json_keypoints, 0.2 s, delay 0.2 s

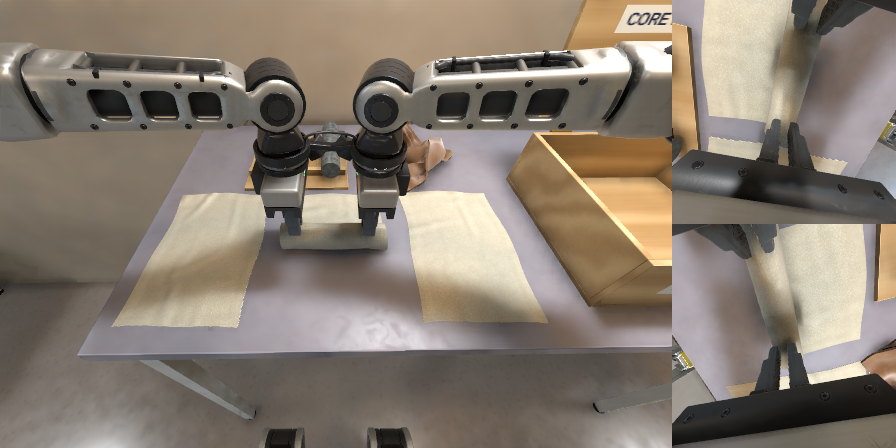R 419 -54 55, 0 0 -100, 100 -1 0, 12. L 420 67 55, 0 0 -100, -100 1 0, 12. Base. Head 0 49. Camera 118 0 398, 66 0 -75, 0 -100 0
{"right": {"points": [418.6, -53.9, 175.0, 402.7, -53.8, 55.0, 434.6, -54.2, 55.0]}, "left": {"points": [420.4, 66.8, 175.1, 404.1, 66.9, 55.1, 436.2, 66.5, 55.0]}, "base": [0.0, 0.0, 0.000], "head": [-0.002, 0.850]}

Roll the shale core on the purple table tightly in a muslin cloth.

{"right": {"points": [438.0, -53.8, 172.5, 421.5, -53.9, 52.6, 453.4, -54.3, 52.4]}, "left": {"points": [439.2, 66.8, 173.1, 422.7, 66.9, 53.2, 454.7, 66.5, 53.0]}}
